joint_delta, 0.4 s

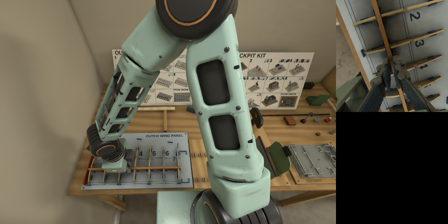R joints -17 35 50 134 -61 35 26, 213 297 904, 9 0 -100, 100 1 9, 7. Torso joints 405. Base. Head -1 52. Camera -4 134 1535, 62 -1 -78, -1 -100 0

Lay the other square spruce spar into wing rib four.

R500500500500500500500515 B500500500
